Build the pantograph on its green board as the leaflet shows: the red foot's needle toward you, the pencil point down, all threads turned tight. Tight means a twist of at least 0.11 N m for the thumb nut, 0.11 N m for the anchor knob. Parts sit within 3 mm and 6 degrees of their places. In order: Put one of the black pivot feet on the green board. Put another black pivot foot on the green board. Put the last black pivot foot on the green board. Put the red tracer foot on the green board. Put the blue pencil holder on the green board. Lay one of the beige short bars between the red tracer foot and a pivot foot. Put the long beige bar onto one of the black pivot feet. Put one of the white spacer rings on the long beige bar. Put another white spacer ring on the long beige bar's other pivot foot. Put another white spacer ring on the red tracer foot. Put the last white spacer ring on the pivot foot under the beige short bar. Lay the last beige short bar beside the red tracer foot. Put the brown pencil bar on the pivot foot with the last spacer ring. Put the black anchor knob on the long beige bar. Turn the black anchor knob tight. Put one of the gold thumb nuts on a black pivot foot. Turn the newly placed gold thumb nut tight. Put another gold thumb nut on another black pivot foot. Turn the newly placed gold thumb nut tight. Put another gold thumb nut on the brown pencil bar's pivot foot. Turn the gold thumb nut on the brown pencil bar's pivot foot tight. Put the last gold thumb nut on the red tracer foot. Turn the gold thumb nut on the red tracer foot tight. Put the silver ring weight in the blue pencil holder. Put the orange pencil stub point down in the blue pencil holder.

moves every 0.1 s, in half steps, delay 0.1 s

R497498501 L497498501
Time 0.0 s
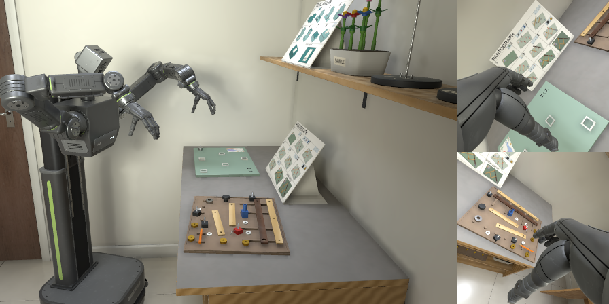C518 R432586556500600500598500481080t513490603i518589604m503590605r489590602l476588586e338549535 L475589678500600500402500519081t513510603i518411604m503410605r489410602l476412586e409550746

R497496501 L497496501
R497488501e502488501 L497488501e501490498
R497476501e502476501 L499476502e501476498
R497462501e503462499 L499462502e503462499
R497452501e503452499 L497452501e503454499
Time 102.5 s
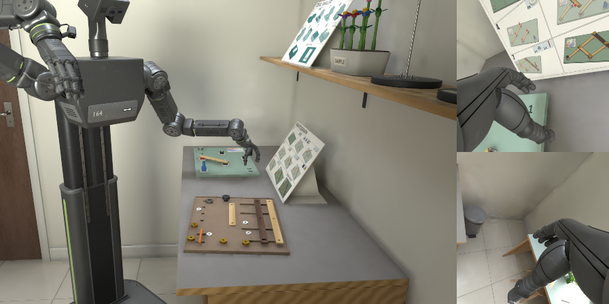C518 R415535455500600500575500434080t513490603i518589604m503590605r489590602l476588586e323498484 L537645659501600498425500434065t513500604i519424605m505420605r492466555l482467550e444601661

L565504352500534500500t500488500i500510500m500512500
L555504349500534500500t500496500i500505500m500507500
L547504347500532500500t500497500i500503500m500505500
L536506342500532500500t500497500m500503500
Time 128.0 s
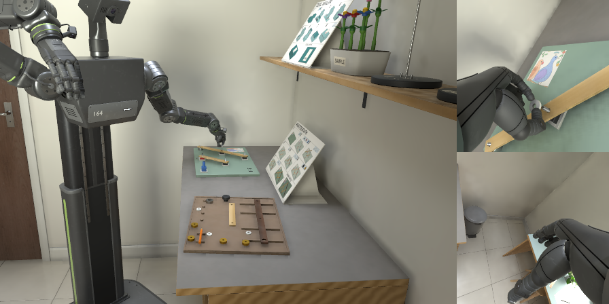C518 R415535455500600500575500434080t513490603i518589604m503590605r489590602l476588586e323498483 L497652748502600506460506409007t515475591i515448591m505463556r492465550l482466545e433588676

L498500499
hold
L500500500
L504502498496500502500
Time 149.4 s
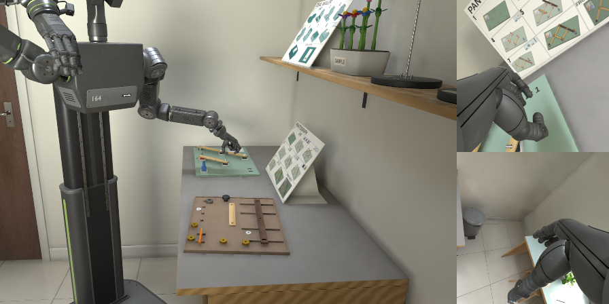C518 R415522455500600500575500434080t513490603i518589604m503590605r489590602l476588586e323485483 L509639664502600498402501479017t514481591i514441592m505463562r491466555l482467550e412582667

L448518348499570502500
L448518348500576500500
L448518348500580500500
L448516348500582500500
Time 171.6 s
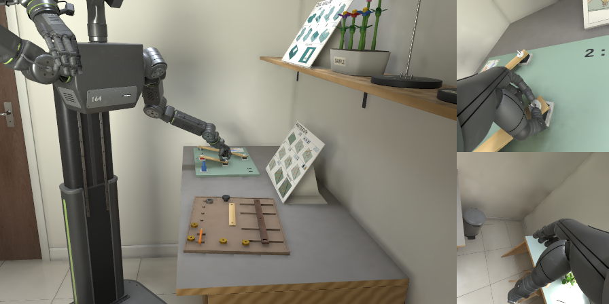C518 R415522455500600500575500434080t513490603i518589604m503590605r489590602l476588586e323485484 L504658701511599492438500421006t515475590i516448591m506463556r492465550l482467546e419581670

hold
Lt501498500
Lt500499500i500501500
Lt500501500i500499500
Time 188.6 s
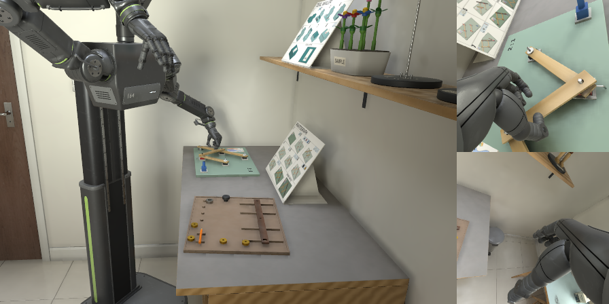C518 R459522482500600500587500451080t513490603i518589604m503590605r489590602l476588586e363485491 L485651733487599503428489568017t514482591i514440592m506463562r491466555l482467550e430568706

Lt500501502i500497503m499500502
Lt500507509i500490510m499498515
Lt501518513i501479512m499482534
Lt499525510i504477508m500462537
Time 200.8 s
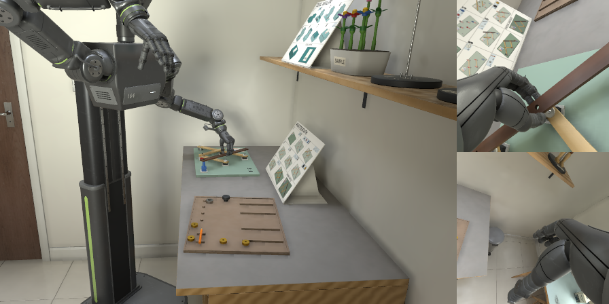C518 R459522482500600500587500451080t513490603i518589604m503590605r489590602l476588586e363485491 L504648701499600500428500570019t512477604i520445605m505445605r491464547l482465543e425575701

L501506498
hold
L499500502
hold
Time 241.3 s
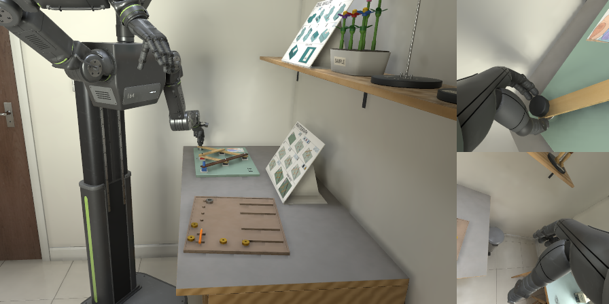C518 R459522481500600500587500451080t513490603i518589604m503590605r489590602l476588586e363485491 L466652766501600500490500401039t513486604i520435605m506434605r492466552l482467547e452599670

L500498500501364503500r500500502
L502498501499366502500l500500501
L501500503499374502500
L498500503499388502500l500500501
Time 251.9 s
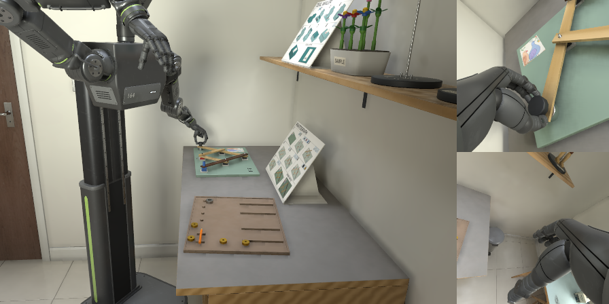C518 R459522482500600500587500451080t513490603i518589604m503590605r489590602l476588586e363485491 L466652766500600500408499460028t513481604i521440606m505441606r491464547l482465543e434588690

L498498499501372498500t500505500i499496500m500496500
L498498499501366498500i499494499m500494499r500502502l500500502e578554404
L500498500502364501500i499495499m500496500r500502505l501502504
L502498501502364501500i500498499r500501504l501502505
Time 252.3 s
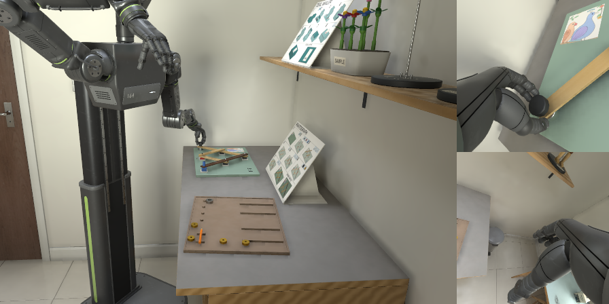C518 R459522482500600500587500451080t513490603i518589604m503590605r489590602l476588586e363485491 L465652766501600499455500411037t513486604i520435606m505436605r491465548l481465544e440597676

L502500501501364503500r500500503l500501503
L502498501501364503500i500501500r500500502l500500502
L500498500501364503500
L500496500501364503500r500500502l500500501
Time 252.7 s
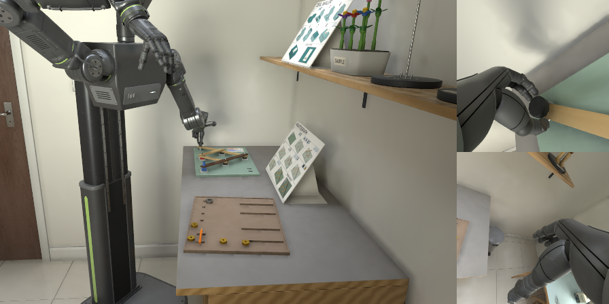C518 R459522481500600500587500451080t513490603i518589604m503590605r489590602l476588586e363485491 L466652766501600500537499407039t513486604i520434605m505435606r492466552l482466548e464596670

L499500502501372503500l500500501
L498502503498384503500r500500502
L499500502498418503500
hold
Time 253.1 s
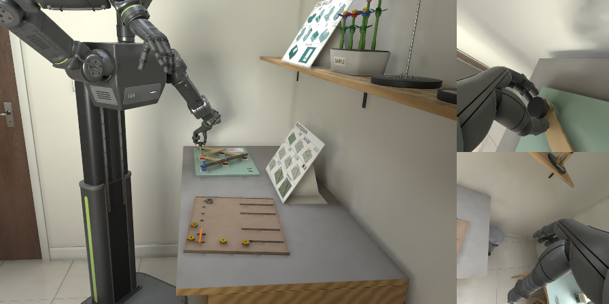C518 R459522482500600500587500451080t513490603i518589604m503590605r489590602l476588586e363485491 L466653766500600500593500463039t513486604i520435605m505435606r492466555l482466549e470580689

Lr500500501
hold
hold
hold
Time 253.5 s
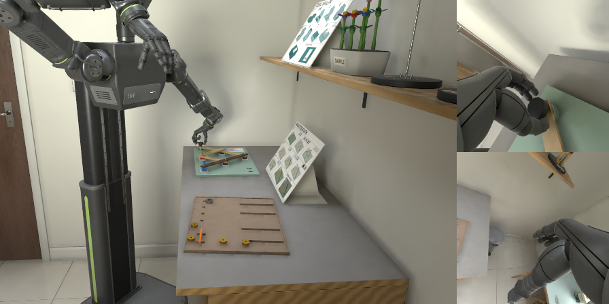C518 R459522482500600500587500451080t513490603i518589604m503590605r489590602l476588586e363485491 L466653766500600500595500468039t513486604i520435605m505435606r492466555l482466549e470578691

hold
Lt500496500i500504500m500505500l501501501
Lt500495500i500505500
Lm500506499
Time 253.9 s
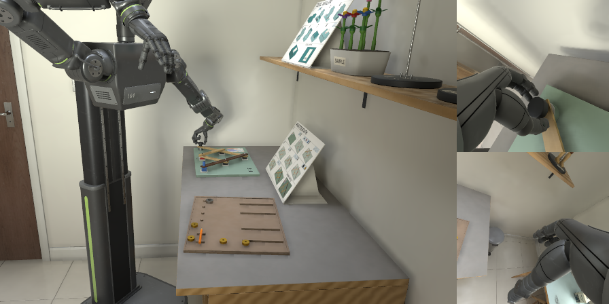C518 R459522482500600500587500451080t513490603i518589604m503590605r489590602l476588586e363485491 L466653766500600500595500468033t513484604i520438605m505438606r492466556l482467550e470578691

L498498499t500496500i500505500m501506500
Lt500501500i500504500m501505500
Li500505500m500505500
L498498499500502500500i500505500m500500499
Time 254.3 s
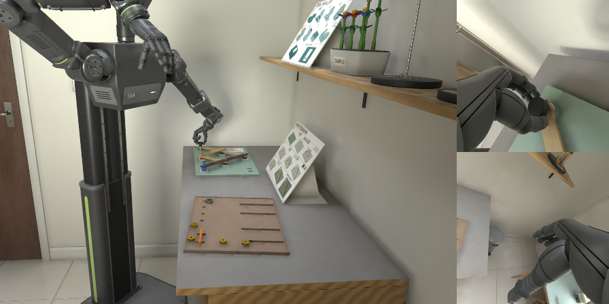C518 R459522482500600500587500451080t513490603i518589604m503590605r489590602l476588586e363485491 L466653766500600500595500468028t513483604i520442605m506443606r492466556l482467550e470578691

L498498499500506500500t500497500i500501500m500502499
L500500500500530500500t500490499i499503499m500505498r500500498l500500499
L500500500502558501500t501488498i499504498m500506498l500500498
L498500499503586499500r500500497
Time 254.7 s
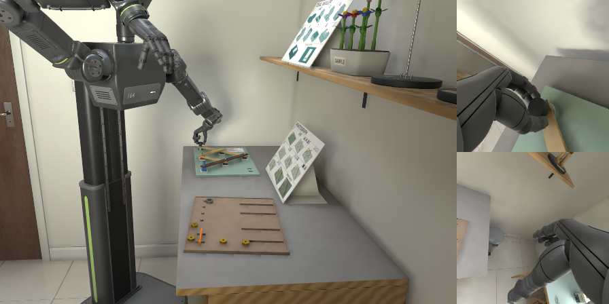C518 R459522482500600500587500451080t513490603i518589604m503590605r489590602l476588586e363485491 L466653766500600499591500459026t513482605i520443605m505444605r492466555l482467550e470580689

L498500499503604499500t501488497i500505498m500506498l501500498
L498500499502614501500t500487497i500506499m499507498r500500498l501500498
L498500499502618501500t499487497i499508499m499508498r500500498
L498500499502618501500i499508498r500500498l500500498
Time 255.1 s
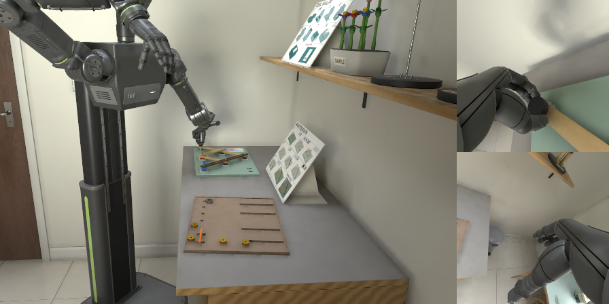C518 R459522482500600500587500451080t513490603i518589604m503590605r489590602l476588586e363485491 L466653766500600500549500413025t514481604i520443605m505443605r492466552l483467547e471591674

L496500500501618498500m500509497r500500498l500500498
L496500500501618498500r500500498
L496500500501618498500
L497500498499618497500r500499498l500499498e386490551
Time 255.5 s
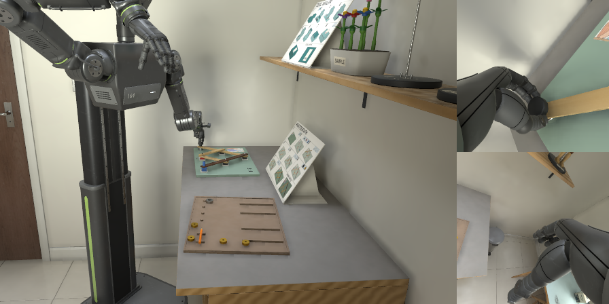C518 R459522482500600500587500451080t513490603i518589604m503590605r489590602l476588586e363485491 L466653766499600500479500402025t513481604i520443605m505444605r492467550l482467545e455598670

L497500498499618497500
L497500498499616497500
L497498498499614497500
L497500498499604497500r500499499l500499499
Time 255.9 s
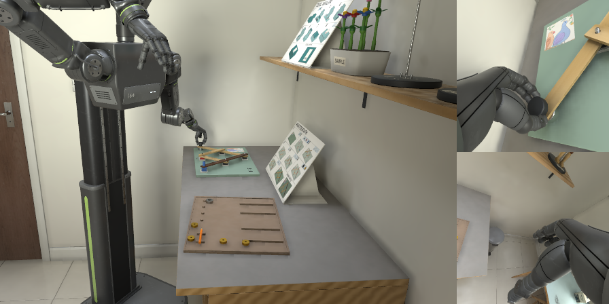C518 R459522482500600500587500451080t513490603i518589604m503590605r489590602l476588586e363485491 L466653766500600501415500447025t513481604i520443605m505444605r492466548l482466543e435591685

L496500500498592499500
L496500500498566499500
hold
Lr499499499
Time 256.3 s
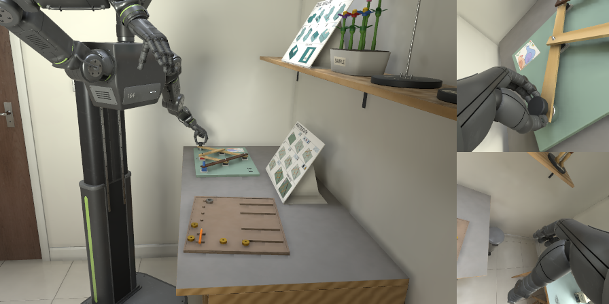C518 R459522482500600500587500451080t513490603i518589604m503590605r489590602l476588586e363485491 L466653766501600500401501487025t513481604i520443605m505444605r492465547l482465543e436580698

hold
hold
L498498499500500500500
hold
hold
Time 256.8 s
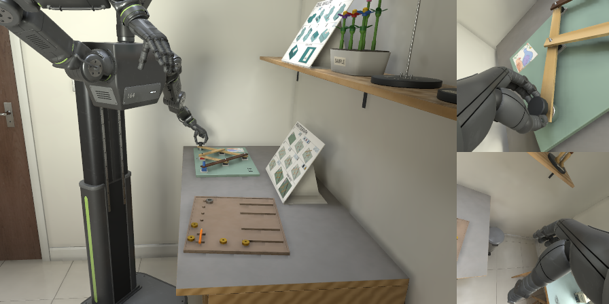C518 R459522482500600500587500451080t513490603i518589604m503590605r489590602l476588586e363485491 L466653766501600500401501489025t513481604i520443605m505444605r491464547l482465542e437577701

L497500501
L498498499
hold
hold
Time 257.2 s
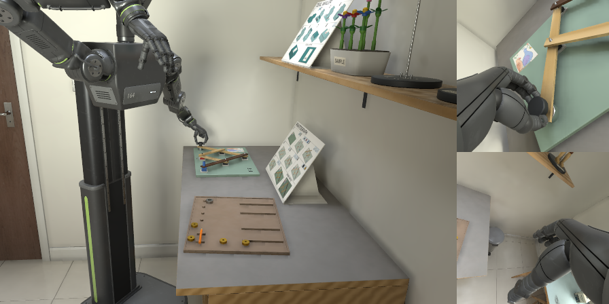C518 R459522482500600500587500451080t513490603i518589604m503590605r489590602l476588586e363485491 L466653766501600500401501489025t513481604i520443605m505444605r491464547l482465542e437577701

hold
L497500498t498489498i499506499m500507497
L494500499500496500500t499495499i500502500m500503499
L494498499500472500500t500501500i500499500m500499500
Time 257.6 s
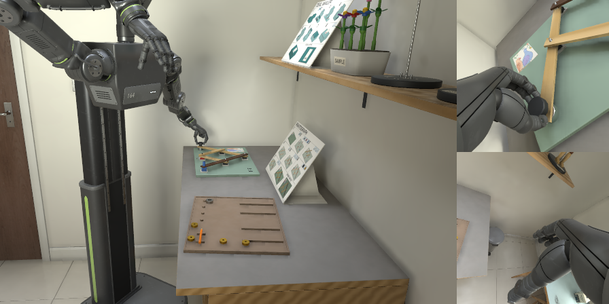C518 R459522482500600500587500451080t513490603i518589604m503590605r489590602l476588586e363485491 L466653766501600500401501489025t513481604i520443605m505443605r491464547l482465542e437577701

L496496500500442500500
L497494498500410500500t500503500i500499500m500499500
L497496498501386498500t500503500i500499500m500499500e502588387
L499498497501372498500t500505500i500497500m500496500
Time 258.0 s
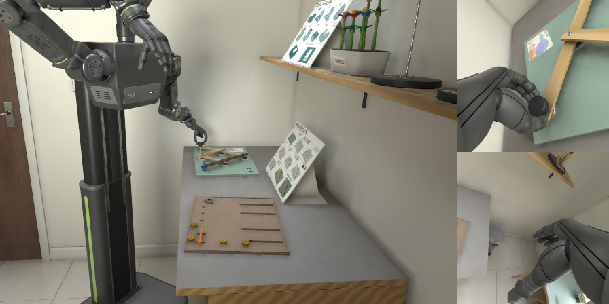C518 R459522482500600500587500451080t513490603i518589604m503590605r489590602l476588586e363485491 L466652766500600500417500445031t513483604i521439606m505440606r491464547l482465542e434591685

L499498497501366498500t500503500i499496499m500494499r500500501l500500502e574556402
L501498498502364501500i499496499r500502505l501502503
L500498500502362501500i499498500r500501504l501502505
L502498501502362501500m500499500r500501506l500501503
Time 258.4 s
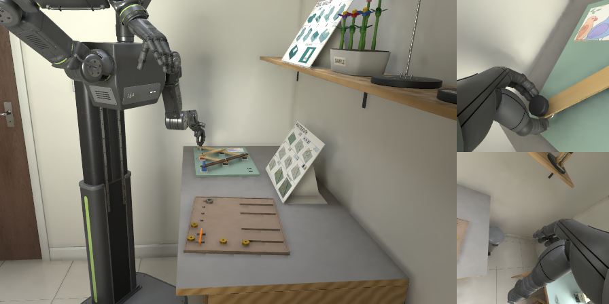C518 R459522481500600500587500451080t513490603i518589604m503590605r489590602l476588586e363485491 L466652766501600500485500401038t513486604i520435605m505434605r491466550l482467546e450599670

L500498500501362503500m500501500l500500502
L500498500501364503500r500501504l500500501
L502498501500366504500r500500502l500500501
L501500503501372503500l500500501
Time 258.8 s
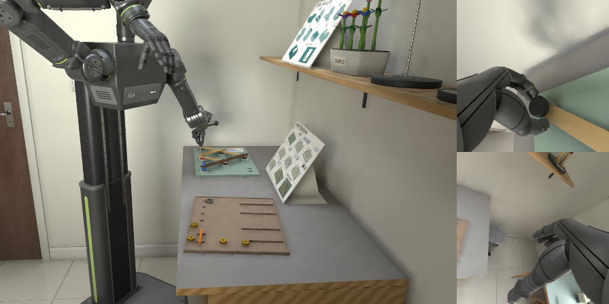C518 R459522481500600500587500451080t513490603i518589604m503590605r489590602l476588586e363485491 L466653766501600500563499423038t513486604i520435605m505435605r491466555l482467548e470590674

L498500503499382502500l500500501
L498498503499418502500l501500501
L500496500499458502500l501500501
L499496497499486502500
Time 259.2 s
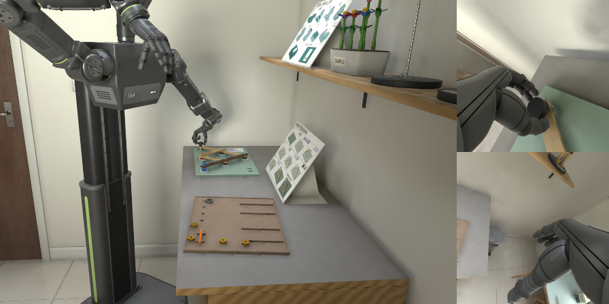C518 R459522482500600500587500451080t513490603i518589604m503590605r489590602l476588586e363485491 L466653766500600500595500467038t513486604i520435605m505435605r491466555l482467549e469579690

Ll500500501
hold
hold
hold
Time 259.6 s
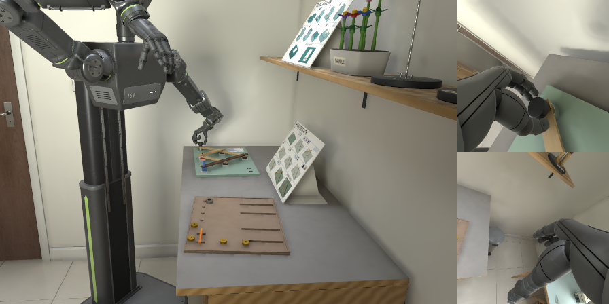C518 R459522481500600500587500451080t513490603i518589604m503590605r489590602l476588586e363485491 L466653766500600500595500469038t513486604i520435605m505435605r491466555l482467550e469579691

Lt500496500i500504500m500504500
Lt500495500i500505500
Li500505500m500504500
L498498499500502500500t500496500i500505500m500504500
